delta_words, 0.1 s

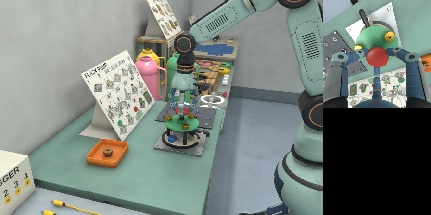R 84 432 937, -1 100 0, -94 -1 -33, 47, tips 0 -31 146, 28 16 146, -28 16 146. Base. Camera 568, 1 41 91, 100 -1 0

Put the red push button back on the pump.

R down 7 close 15t500512496i485492494m516491494 B500500500
